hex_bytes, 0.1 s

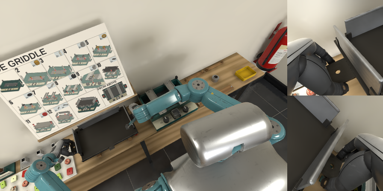R -142 821 406, 1 100 -1, -45 1 89, 23, tips 16 20 124, 16 71 125, 7 45 63. L -482 822 236, 38 90 19, 45 0 -89, 23, tips 14 -20 124, 15 -71 125, 6 -45 62. Base. Camera 912, -10 83 55, 99 12 0

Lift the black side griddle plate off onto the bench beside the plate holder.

7FE8038E7800800800E9A8008008008008008008008008007998068CD800800800EAF800800800800800800800800800800800800
